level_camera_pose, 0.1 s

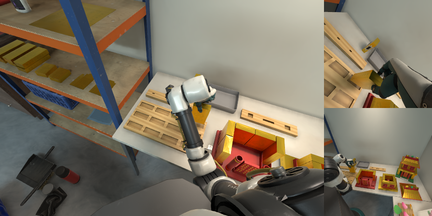R 182 532 420, 24 97 -9, 35 0 94, 15, tips 15 25 124, 15 65 125, 6 44 68, -10 40 60, -22 40 54. Base. Camera 693, 1 79 61, 100 -1 0
R545633355524597491535500594015t500500500i500500500m500500500r500500500l500500500 B500500500

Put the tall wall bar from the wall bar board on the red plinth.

R544629355525597495520500598000t500506499i501495499m500500498l500500499
